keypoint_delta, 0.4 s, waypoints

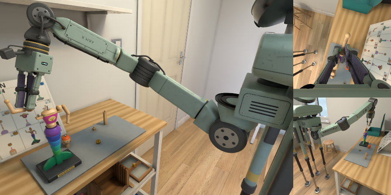R -338 220 451, -15 93 -33, -91 0 40, 16. Base. Camera 498, 2 39 92, 100 -5 0

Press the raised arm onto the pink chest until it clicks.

R510506487486499504515499491 B500500500
